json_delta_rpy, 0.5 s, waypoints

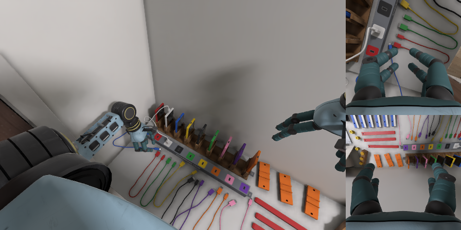R 452 -109 427, 0 0 -100, 0 100 0, 112, tips 19 -66 131, 19 66 131, -19 66 131, -19 -66 131. L 345 341 110, 8 -31 -95, -92 -39 5, 22, tips 19 19 131, 19 -19 131, -19 -19 131, -19 19 131. Base. Camera 115 45 771, 52 36 -78, 57 -82 0

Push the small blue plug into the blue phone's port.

{"right": {"position": {"x": 0.9, "y": 0.0, "z": -0.4}, "rotation": {"roll": 0.0, "pitch": -0.1, "yaw": 0.0}}, "left": {"position": {"x": 29.5, "y": 0.1, "z": -32.7}, "rotation": {"roll": -25.6, "pitch": -14.3, "yaw": 25.2}, "thumb": {"thumb_x": 0.0, "thumb_y": -0.1, "thumb_z": 0.0}, "index": {"index_x": 0.0, "index_y": -0.8, "index_z": 0.2}, "middle": {"middle_x": 0.0, "middle_y": -1.1, "middle_z": 0.3}, "ring": {"ring_x": 0.0, "ring_y": 0.3, "ring_z": -0.3}}}
